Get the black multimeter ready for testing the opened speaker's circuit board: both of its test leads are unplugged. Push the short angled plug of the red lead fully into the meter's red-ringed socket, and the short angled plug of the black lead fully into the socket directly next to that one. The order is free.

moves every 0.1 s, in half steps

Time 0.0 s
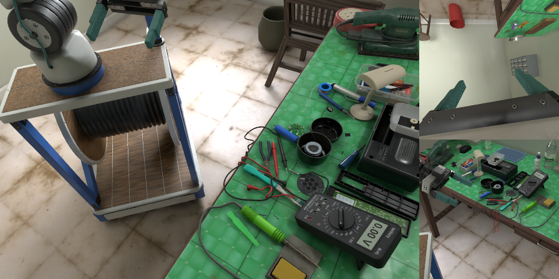C551 R448573366474532409597507475110

hold
R504506500502502496500
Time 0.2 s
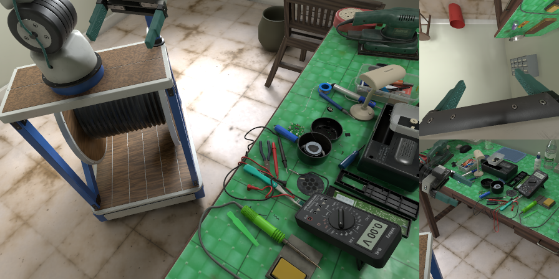C551 R448574366474532409596507475110

R510516498506504492500
R521534497512510484500
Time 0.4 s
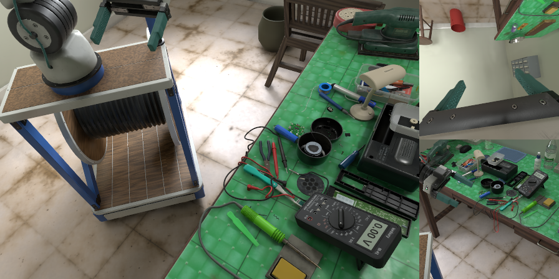C551 R449576365473536411596503473110

R534554494519516474500
R547572494526522464500
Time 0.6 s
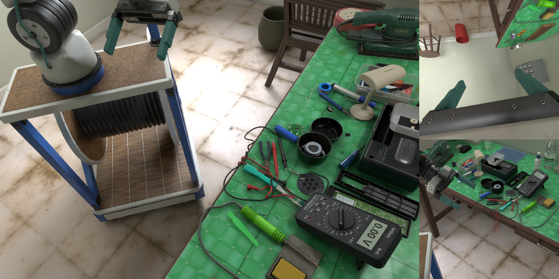C551 R454583365472547416594495466110

R558582495530528457500
R567584495529532454500
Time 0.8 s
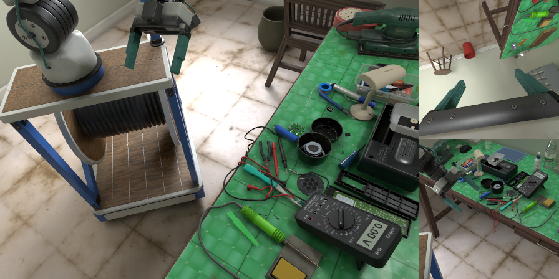C551 R461593364472561426587484453110

R571582492527534453482
R573576491525536452500
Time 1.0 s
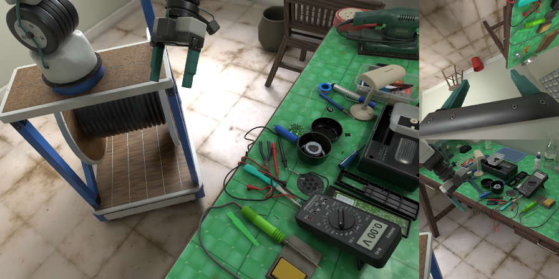C551 R469602363474573436576474440092

R577570488523538451483
R578566485523540451500
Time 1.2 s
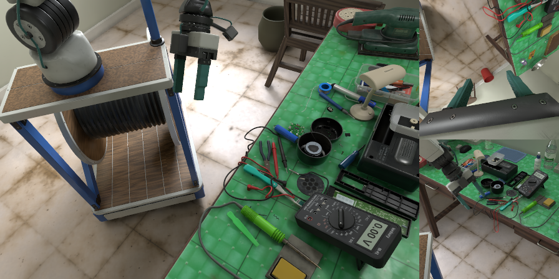C551 R478610361479582447560467427075

R578562480523540453484
R581556475520540454500
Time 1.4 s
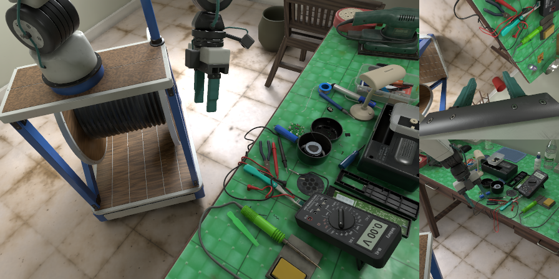C551 R487617359487589456541465416059

R581550470517542455485
R580546463515544454500
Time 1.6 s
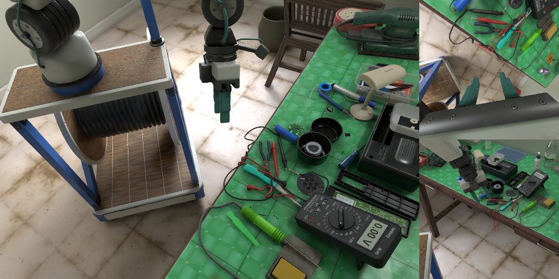C551 R496622355496593464520465408044

R581542457515544454492
R579538447515544454500
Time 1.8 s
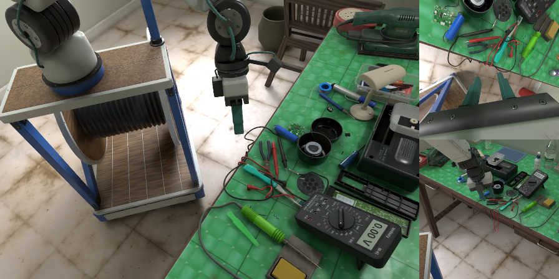C551 R505627350506595469497469405036

R575532441515546456500
R571528435513546455500
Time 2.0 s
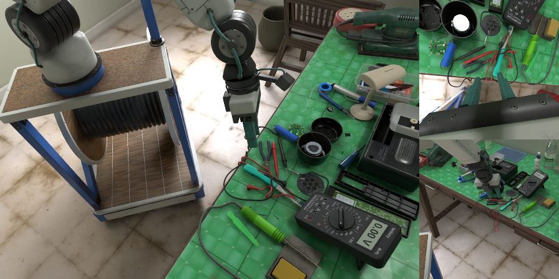C551 R513631343517595472475477406036

R569526427513546455500
R557520428510542460500
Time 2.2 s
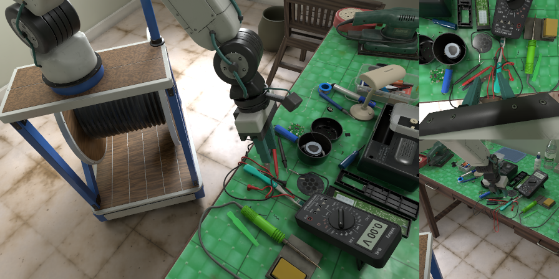C551 R521634335527592473456487411036

R546514433508536466500
R534510448506528474500
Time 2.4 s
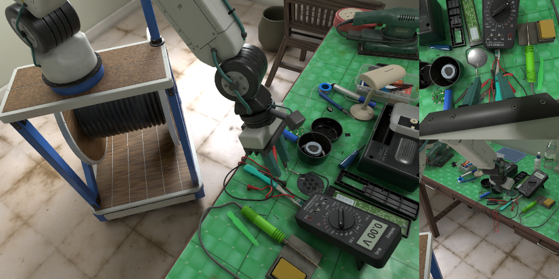C551 R525635328535589471444495418036

R519506465504518482500
R509502482501508489500
